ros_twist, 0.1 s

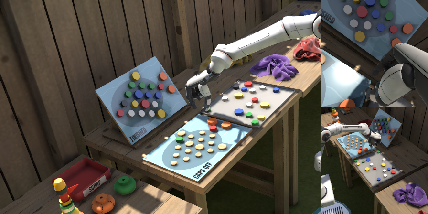R 677 325 882, 0 1 -100, 97 24 0, 21, tips 21 37 177, 21 96 178, 9 62 105, -14 57 93, -31 56 84. Base. Camera -575 1289 1764, 75 -46 -47, -58 -80 -16

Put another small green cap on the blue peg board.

twist: {linear: {x: 0.063, y: -0.153, z: -0.043}, angular: {x: -0.03, y: -0.01, z: -0.43}}
gripper: {position: 0.021}
thumb: {thumb_x: 0.000, thumb_y: 0.000, thumb_z: 0.000}
index: {index_x: 0.000, index_y: 0.000, index_z: 0.000}
middle: {middle_x: 0.000, middle_y: 0.000, middle_z: 0.000}
ring: {ring_x: 0.000, ring_y: 0.000, ring_z: 0.000}
little: {little_x: 0.000, little_y: 0.000, little_z: 0.000}
cmd_vel: {linear: {x: 0.000, y: 0.000}, angular: {z: 0.00}}
